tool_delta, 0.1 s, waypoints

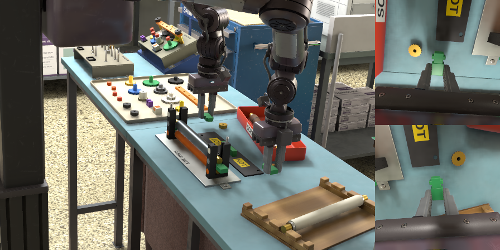R 251 663 1392, 0 100 0, 91 0 41, 21. L 95 663 1740, 0 100 0, -91 0 -40, 21. Base. Camera 706, 2 37 93, 100 -6 0

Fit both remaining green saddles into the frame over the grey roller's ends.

R504488436500501499491 L504512437500500499491 B500500500
